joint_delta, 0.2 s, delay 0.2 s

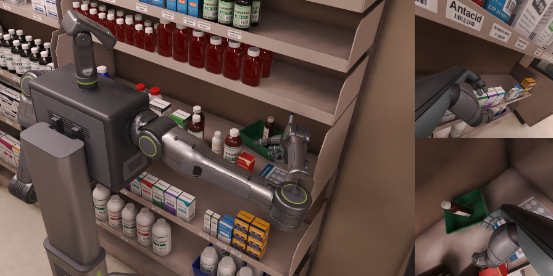R joints -1 82 117 96 -57 86, 505 -433 1218, 5 86 -51, 65 -42 -64, 68, tips 18 13 148, 28 99 149, 7 99 149, -11 48 79, -25 47 71. L joints -24 4 121 63 -69 -1, 329 111 949, -14 -82 -56, -98 17 0, 44, tips 18 -25 148, 28 -86 149, 8 -87 149, -12 -48 78, -25 -46 71. Torso joints 925. Camera -712 -930 2189, 68 43 -59, 56 -83 4

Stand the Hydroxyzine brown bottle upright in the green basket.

R507497496498461484500t500500500i500500500m500500500l500500500 L500500500500500500501t500501500i500501500m500501501r500500499l500500500
